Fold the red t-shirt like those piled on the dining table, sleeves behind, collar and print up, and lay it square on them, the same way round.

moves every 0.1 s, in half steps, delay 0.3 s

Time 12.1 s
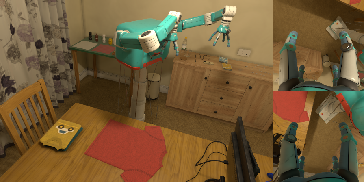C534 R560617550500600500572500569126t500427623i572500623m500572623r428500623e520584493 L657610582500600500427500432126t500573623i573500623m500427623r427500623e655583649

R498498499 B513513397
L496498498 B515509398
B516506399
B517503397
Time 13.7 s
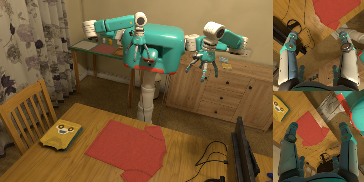C534 R507617523500600500597500477126t500427623i572500623m500572623r428500623e438584526 L587610459501600500403501525126t500573623i573500623m500427623r427500623e642583498

B507470477
L502496504 B506468483
B506467490
L505496504 B505466491
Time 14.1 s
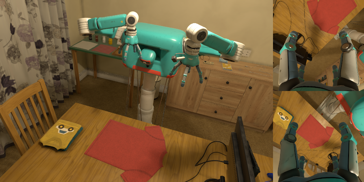C534 R496617523500600500592500461126t500427623i572500623m500572623r428500623e429584538 L565610447501600500409501541126t500573623i573500623m500427623r427500623e625583475

B505465492
B504465494
R501498502
hold
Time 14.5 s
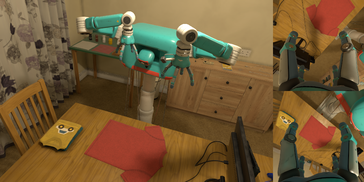C534 R492617523500600500589500455126t500427623i572500623m500572623r428500623e426584543 L555610442501600500412501547126t500573623i573500623m500427623r427500623e618583467

hold
hold
hold
hold
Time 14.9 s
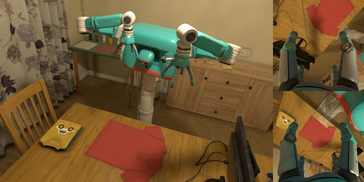C534 R492617523500600500589500455126t500427623i572500623m500572623r428500623e426584543 L556610443501600500412501547126t500573623i573500623m500427623r427500623e618583467

hold
hold
L501498502500498500500
hold
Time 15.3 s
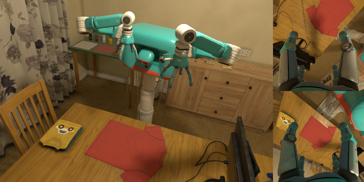C534 R492617524500600500589500454126t500427623i572500623m500572623r428500623e426584544 L554610442501600500412501548126t500573623i573500623m500427623r427500623e617583466

L500498500500502500500 B500500500 E502503
E512512
E521521
R504498499500498500500 L509494503500496500500 E521521
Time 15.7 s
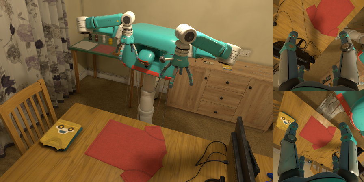C534 R492617524500600500589500454126t500427623i572500623m500572623r428500623e426584544 L554610442501600500412501547126t500573623i573500623m500427623r427500623e617583466

L512500497
L507498501
R501496511 L498494508498502501500
L492494506
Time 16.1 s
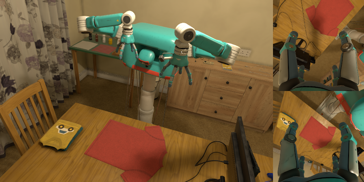C534 R492617525500600500589499454126t500427623i572500623m500572623r428500623e426584545 L554610443501600500412501548126t500573623i573500623m500427623r427500623e617583466

R497498504500502500500
L498500496
R500498500
R502500504 L500500504
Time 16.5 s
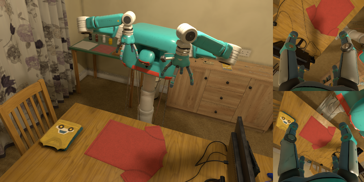C534 R492617524500600500589500455126t500427623i572500623m500572623r428500623e426584544 L555609443500600499412501547126t500573623i573500623m500427623r427500623e618583466

R502508504e499516498 L500508504e496520497
R501522502e501530497 L501522502e495536496
R500534500e499540498 L502536499e495546496
R501542502e499546498 L500542500e498550496
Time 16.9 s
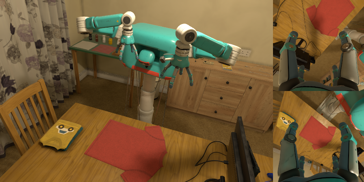C534 R492618524500600500589500454126t500427623i572500623m500572623r428500623e426584544 L554610442501600500412501547126t500573623i573500623m500427623r427500623e617583466

R502550504e499552498 L502550504e500556496
R502548504e499550498 L502548504e501554497
R501542502e499548498 L501542502e499548498
R501540502e499546498 L501540502e496546497
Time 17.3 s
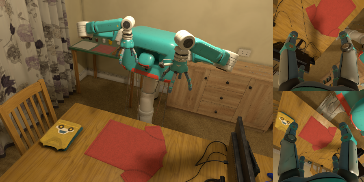C534 R492625524500600500589500454126t500427623i572500623m500572623r428500623e426592543 L554618442501600500412501547126t500573623i573500623m500427623r427500623e617592465

R501540502e499544498 L501540502e498546496
R501534502e499538498 L501534502e497540499
R503534501e500540500 L501534502e497540499
R501538502e499544498 L501538502e497546499
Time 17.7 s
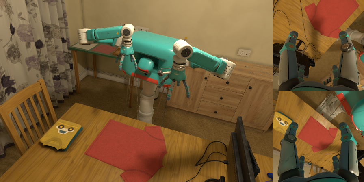C534 R492635524500600500589500454126t500427623i572500623m500572623r428500623e426602543 L554628442500600500412500547126t500573623i573500623m500427623r427500623e617603465

R501540502e499546498 L501540502e498548496
R501536502e499542498 L501538502e499542498
R501536502e499542498 L499536503e499540498
R501538502e499542498 L502536504e499540498
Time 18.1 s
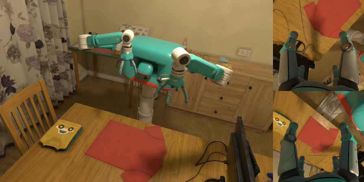C534 R492644524500600500589500454126t500427623i572500623m500572623r428500623e426611543 L554636442500600500412501547126t500573623i573500623m500427623r427500623e616612464

R501538502e499542498 L501538502e499542498
R501540502e499544498 L501540502e499542498
R501540502e499546498 L501540502e499542498
R501538502e501544497 L501538502e499542498
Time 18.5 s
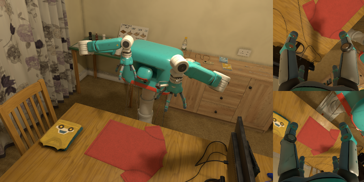C534 R492653524500600500589500454126t500427623i572500623m500572623r428500623e426620542 L554645443500600500412501547126t500573623i573500623m500427623r427500623e616622464

R501532502e501540497 L501530502e497540499
R501520502e501530497 L501520502e497530499
R501508502
R502500504
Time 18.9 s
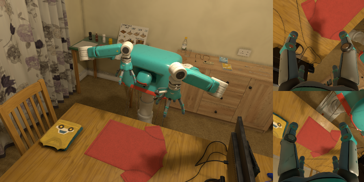C534 R492662524500600500589500454126t500427623i572500623m500572623r428500623e426630542 L554654443501600500412501547126t500573623i573500623m500427623r427500623e616631464

L502498504
hold
hold
hold
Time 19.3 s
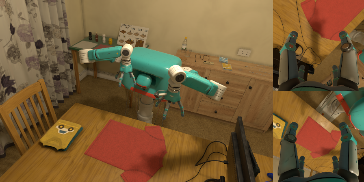C534 R492664524500600500589500454126t500427623i572500623m500572623r428500623e426633541 L554657442500600500412500547126t500573623i573500623m500427623r427500623e616634464

Li502500499r498500499
Li509500496r491500496
Li514500493r486500493
Li516500491r484500491
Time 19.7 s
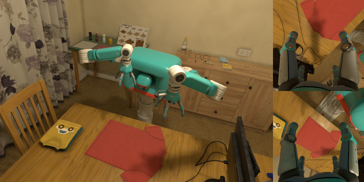C534 R492665524500600500589500454126t500427623i572500623m500572623r428500623e426634541 L554657443500600500412500547126t500573623i573500623m500427623r427500623e616634464

Li516500489r484500489
Li511500491r489500491
Li506500495r494500495
Li503500497r497500497
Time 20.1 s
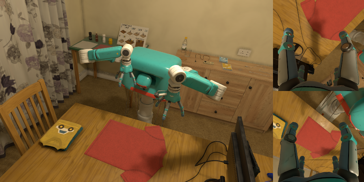C534 R492665524500600500589500454126t500427623i572500623m500572623r428500623e426634541 L554657443500600500412500547126t500573623i585500617m500427623r415500617e616634464

Li503500497r497500497
Ri503500499r497500499
Ri510500495r490500495 Li502500498r498500498
Ri517500491r483500491
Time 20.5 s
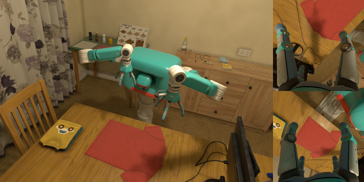C534 R492665524500600500589500454126t500427623i572500623m500572623r428500623e426634541 L554657443500600500412500547126t500573623i593500611m500427623r407500611e616634464

Ri514500492r486500492
Ri511500493r489500493 Li502500498r498500498
Ri508500494r492500494
Ri507500494r493500494 Li502500498r498500498
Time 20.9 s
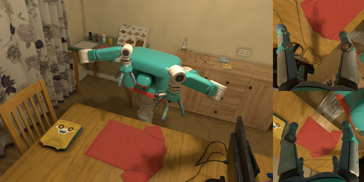C534 R492665524500600500589500454126t500427623i580500620m500572623r420500620e426634541 L554657443500600500412500547126t500573623i593500611m500427623r407500611e616634464

Ri506500495r494500495 Li502500498r496500496
Rt500502500m500499500 Lt500498500i504500496m500502500
R498506501500504500500t500510500m500490500 L502504508500496500500t500490500m500510500
R496516502500508500500t500512500m500488500e491498509 L501514515500490500500t500488500m500512500e514492506
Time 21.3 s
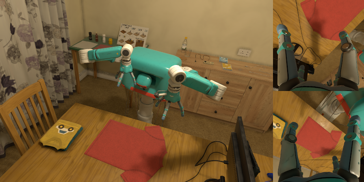C534 R492665524500600500589500454126t500427623i593500611m500572623r407500611e426634541 L554657443500600500412500547126t500573623i592500612m500427623r408500612e616634464

R494522501500512500500t500511500m500489500e485490515 L500524521500486500500t500489500m500511500e519486510
R494524501498514501500t500508499m500490499e485484519 L500526525500484500500t500492500m500511500e520492508
R492528502498514501500t500506500m500489500e485482519 L501528527500482500500t500494500m500511500
R492532502500516500500t500505500m500489500e486490516 L501530527500480500500t500495500m500511500
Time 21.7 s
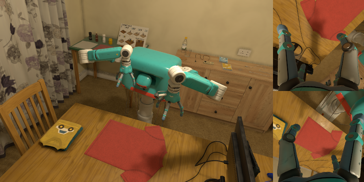C534 R492667524500600500587500451115t500436624i596500609m500564624r404500609e425634542 L554659444501600500410501544115t500564624i592500612m500436624r408500612e617634464

R492534502500518500500t500505500m500488500e487506509 L501534527500478500500t500495500m500511500
R491534500500518500500t500507500m500489500 L501536529500478500500t500494500m500511500
R491536500500518500500t500507500m500489500 L501536531500476500500t500493500m500511500
R489538501500520500500t500508500m500488500 L500538534501476502500t500492500m500512500
